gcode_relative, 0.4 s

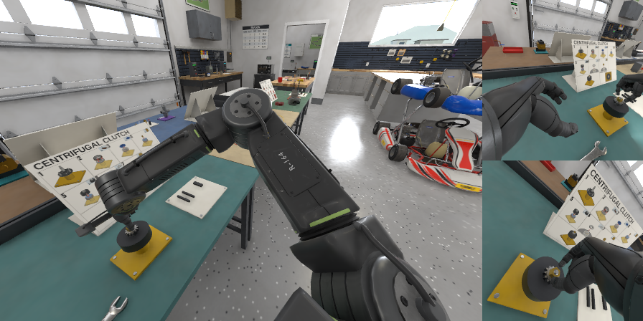R 547 -5 136, -1 -1 -100, 98 20 -1, 12, tips 13 22 104, 13 56 105, 5 37 63, -9 34 55, -18 33 51. L 432 231 202, 19 -72 -67, -97 -26 0, 46, tips 13 -10 105, 20 -68 105, 5 -69 106, -8 -33 55, -18 -33 50. Base. Camera 120 -57 539, 63 -56 -54, -66 -75 0

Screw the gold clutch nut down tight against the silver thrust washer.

T1 G91 G1 X0.7 Y0.5 Z-8.1 A0.4 B0.1 C38.4 S12.6
T1 M100 (little) -0.3 0.0 -1.3
T2 G91 G1 X0.0 Y0.0 Z0.0 A0.0 B0.0 C0.0 S45.8
